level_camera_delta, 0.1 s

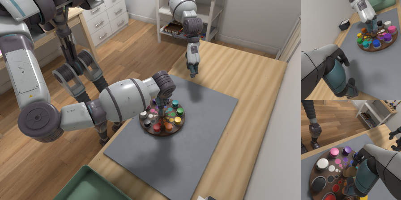R -3 766 584, -2 97 -25, 13 25 96, 22, tips 24 28 133, 25 88 135, 9 54 93. L 173 729 816, 0 100 0, -10 0 99, 28, tips 24 -25 133, 25 -91 135, 9 -55 92. Base. Camera 846, -6 76 65, 100 8 0

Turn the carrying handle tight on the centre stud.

R501499501494444501499t500500500i500500500m500499500 L499500500500500500501t500500500i500500500m500500500 B500500500
